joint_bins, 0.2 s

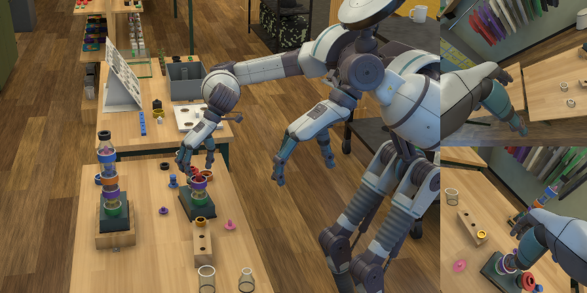R joints 87 51 -64 124 43 -83 60, 677 -141 212, 1 0 -100, 99 10 1, 57, tips 21 18 153, 34 95 154, 9 95 154. L joints 102 75 -44 110 77 -89 30, 662 458 503, 1 0 -100, -100 0 -1, 119, tips 22 14 152, 30 -130 154, 6 -130 154. Torso joints 449. Base. Camera 1311 1374 1123, -38 -81 -45, -90 43 -1

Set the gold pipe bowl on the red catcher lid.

129 112 121 116 123 133 123 120 128 129 128 128 128 128 128 128 128 127 128 128 128 128 128 128 255 128 128 128 128 128 128 128 128 128 129 128 128 128
